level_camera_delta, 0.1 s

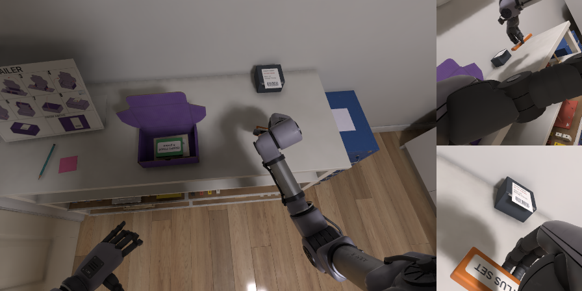R 207 733 392, 0 100 0, 24 0 97, 35, tips 15 21 124, 23 71 125, 5 71 125, -13 72 122, -32 66 110. L -258 692 -27, 15 97 21, -55 26 -80, 77, tips 120 3 40, 24 -89 123, 5 -87 120, -14 -84 117, -42 -112 96. Base. Camera 1662, 0 91 42, 100 0 0

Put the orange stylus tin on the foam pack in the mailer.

R499500499500500500486t502515497i499492498m500495499r500498499l500500500 L499500500500500500499t500500500i500500501m500500500r500500500l500498499 B500513527
